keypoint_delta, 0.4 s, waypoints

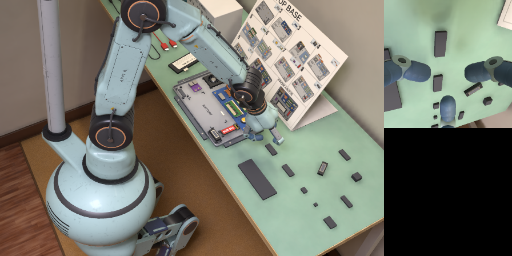R 236 1118 872, 37 93 4, 93 -38 4, 39, tips 0 -28 133, 24 14 133, -24 14 133. Base. Camera 1199, 0 78 63, 100 0 0

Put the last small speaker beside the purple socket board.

R635511458463501511455525470t500500500i500500500m500500500 B500500500
